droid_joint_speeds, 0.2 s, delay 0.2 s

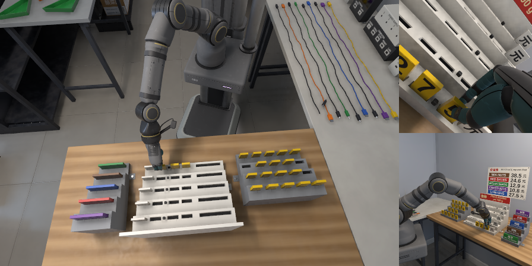R joints 31 45 28 87 18 17 -53, 626 -34 872, 9 4 -100, 94 34 10, 0, tips 13 31 104, 14 47 105, 5 38 53. Torso joints 523. Base. Camera 822 185 1625, -43 -14 -89, -29 96 -1

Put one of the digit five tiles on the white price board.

[0.00, 0.00, 0.00, 0.00, 0.00, 0.00, 0.00, 0.94, -0.001, -0.014, 0.001, -0.005, 0.015, 0.000, 0.000, 0.000, 0.000, 0.000, 0.000, 0.000, 0.00]
